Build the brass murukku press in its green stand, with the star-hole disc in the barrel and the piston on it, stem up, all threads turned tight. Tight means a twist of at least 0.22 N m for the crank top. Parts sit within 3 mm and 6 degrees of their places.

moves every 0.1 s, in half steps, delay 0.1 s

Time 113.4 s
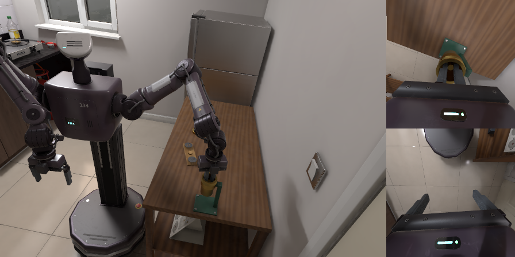C535 R382683409500600500600500495110e329568449 L535679419500600500599500515020e504585485

hold
hold
hold
hold
L497484503
L497468503
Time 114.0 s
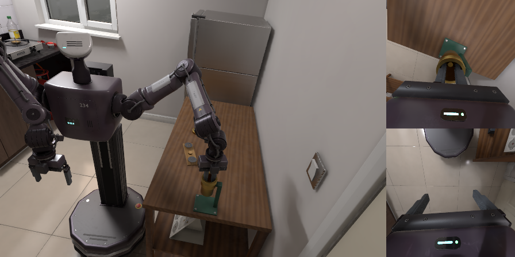C535 R382683408500600500600500495110e330568449 L535678419500600500599500515020e503585485

L497450503
L496444501500500500534
L490456496500494500500
L487476490500490500500
L492490494500492500500
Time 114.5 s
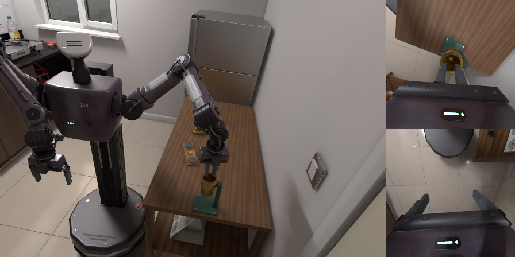C535 R382683409500600500600500495110e330568449 L534667418500600500598500518020e500581485

hold
L497498503
hold
hold
hold
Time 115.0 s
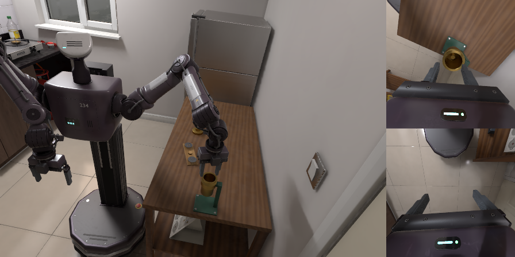C535 R382683409500600500600500495110e330568449 L534666417500600500598500521054e500581485

B499500503
B496499511
B492497523
B488495535
B484494545
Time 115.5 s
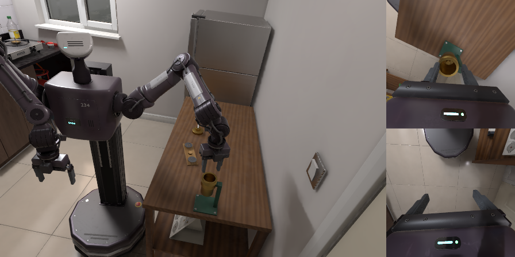C535 R387683411500600500600500501110e332568448 L538667430500600500596500527054e500581496

B481493554
B479492562
B477491569
B476490574
B475490575
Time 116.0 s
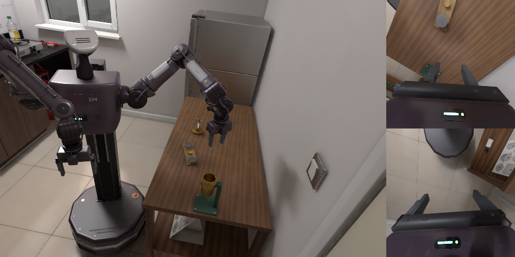C535 R404683425500600500597500525110e342568448 L546667480500600500587500550054e493581535

B474490576
B475490575
B476490571
B478491566
B480493559
